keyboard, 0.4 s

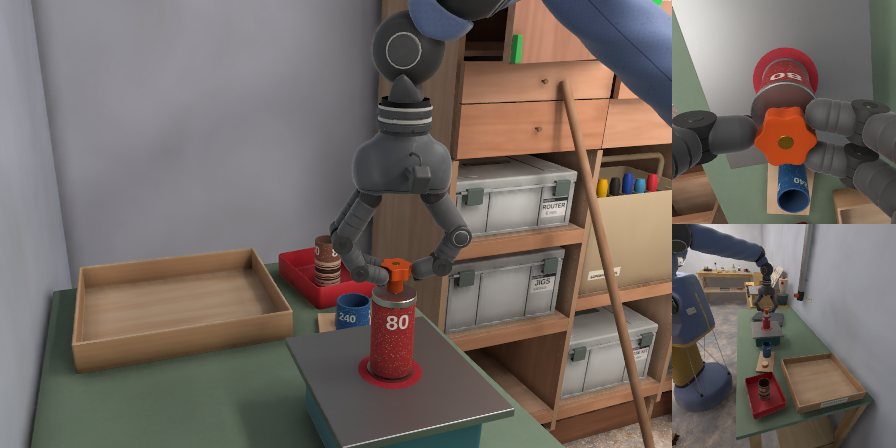R 78 299 651, 1 100 0, -100 1 -8, 29, tips 0 -29 159, 15 22 160, -15 23 160. Camera 1338, 1 34 94, 100 -2 0

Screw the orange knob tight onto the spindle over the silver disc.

> q22 z16 thumb 0 -5 0 index 0 9 0 middle 0 8 0
